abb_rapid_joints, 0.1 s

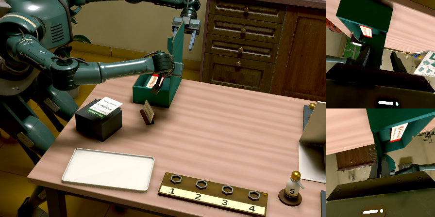R joints 92 41 -91 70 -39 64 111, 579 -114 148, 5 82 -57, -100 6 0, 6. L joints 87 33 -81 61 -44 74 109, 587 92 149, -4 -82 -57, 100 -5 -1, 60. Torso joints 279. Base. Camera 781 -1567 977, -13 82 -56, 98 18 4
T_ROB_R: MoveAbsJ [92.2,40.6,-91.2,70.3,-38.7,63.9,111.3], vmax, fine, tool0;
T_ROB_R: g_MoveTo 6.5;
T_ROB_L: MoveAbsJ [86.9,33.0,-80.8,60.5,-44.4,73.6,109.0], vmax, fine, tool0;
T_ROB_L: g_MoveTo 59.6;
Set_torso [278.6];
Set_base [0.0,0.0,0.0];

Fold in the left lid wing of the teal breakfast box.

T_ROB_R: MoveAbsJ [92.4,41.1,-91.5,71.2,-39.1,62.4,112.4], vmax, fine, tool0;
T_ROB_R: g_MoveTo 0.2;
T_ROB_L: MoveAbsJ [86.9,30.5,-81.0,60.7,-44.6,73.1,109.4], vmax, fine, tool0;
T_ROB_L: g_MoveTo 60.0;
Set_base [-0.1,0.1,0.0];
